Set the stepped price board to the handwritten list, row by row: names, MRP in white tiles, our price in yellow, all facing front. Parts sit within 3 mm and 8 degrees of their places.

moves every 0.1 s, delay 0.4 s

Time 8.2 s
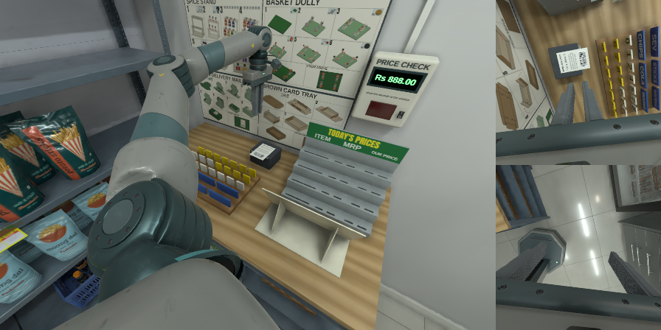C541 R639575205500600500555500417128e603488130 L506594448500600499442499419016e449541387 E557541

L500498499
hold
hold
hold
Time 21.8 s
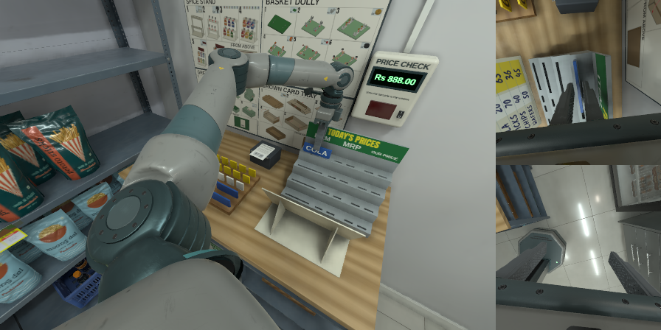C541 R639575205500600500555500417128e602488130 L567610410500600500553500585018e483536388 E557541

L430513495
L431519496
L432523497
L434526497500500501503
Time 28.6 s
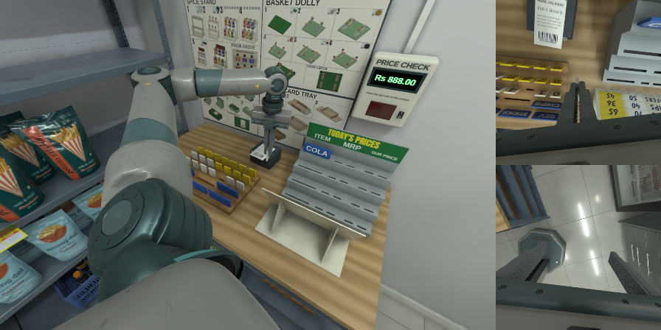C541 R639576205500600500555500417128e603488130 L522614403500600500593500462005e439546385 E557541

L533490496500525500500
L533490496500525500500
L532490496500525499500
L532489496501525499500e533488502
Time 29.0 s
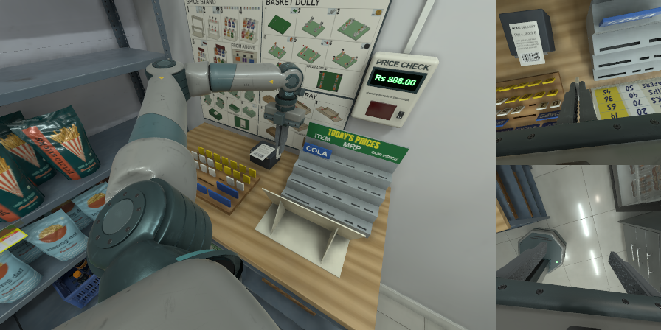C541 R639576205500600500555500417128e603488130 L532611402500600500579500438005e449542387 E557541

L532490496501525499500
L532489497501525499500
L532489496500525500500
L532490496500525500500
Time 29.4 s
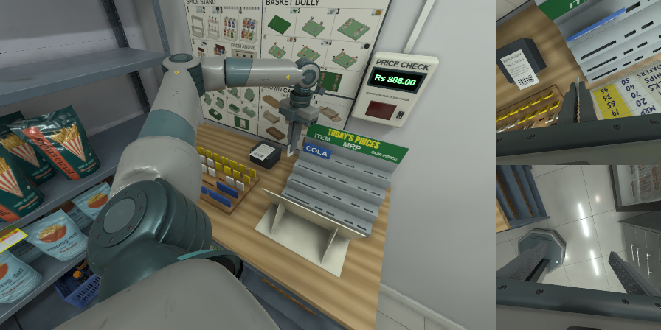C541 R639576205500600500555500417128e603488130 L543608401500600499558500419005e459539388 E557541

L532490496500525500500
L532490496500525500500
L533489496500525499500
L533489496500524499500
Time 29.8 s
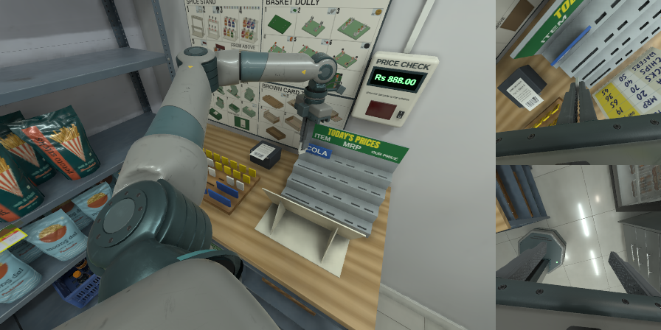C541 R639575205500600500555500417128e603488130 L554604400500600500533500406005e469536389 E557541

L534490496500524499500
L535491496501524500500e539492493
L535493496501525500500
L533495497501525500500
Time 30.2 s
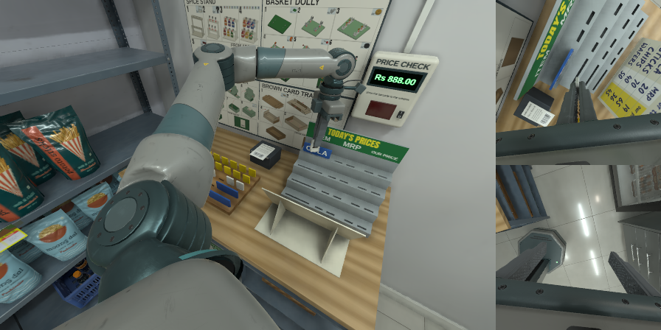C541 R639575205500600500555500417128e603488130 L565601400500600499505499400005e480534388 E557541

L529498497500525499500
L525500497500524499500
L521504497500523499500
L518508498500521500500
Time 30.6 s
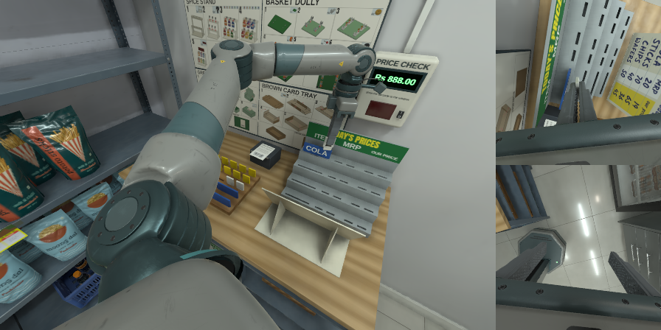C541 R639575205500600500555500417128e603488130 L576599399499600500478500403005e492532386 E557541

L515518498500515500500
L513527498
L508530499
L504525499
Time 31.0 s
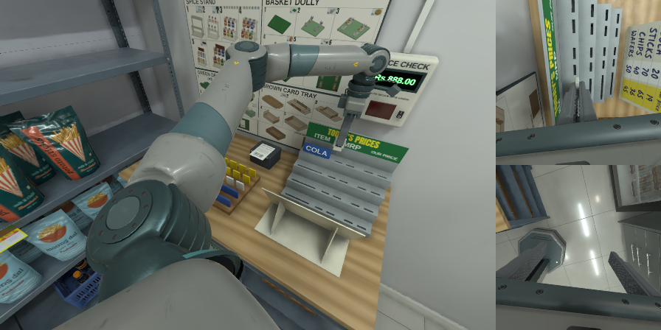C541 R639575205500600500555500417128e603488130 L584600398500600500453500412005e499533385 E557541

L500516499
hold
hold
hold
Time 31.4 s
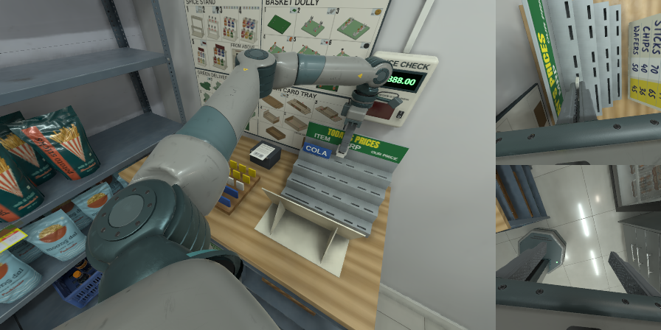C541 R639575205500600500555500417128e602488130 L587609398499600500447499415005e503538384 E557541

hold
L499502500
L499505500
L499509500
L499512500
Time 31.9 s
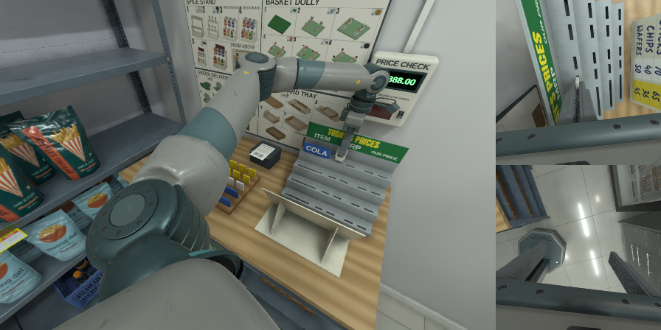C541 R639575205500600500555500417128e603488130 L587611398500600500447500415005e503539385 E557541

L499511499
L499509499500500500513
L499505499
hold
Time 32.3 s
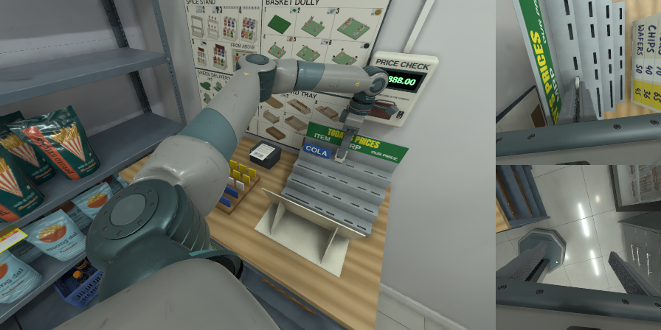C541 R639575205500600500555500417128e603488130 L587614398500600500447499415005e503540385 E557541

hold
L499498500
L499491500
L497481499
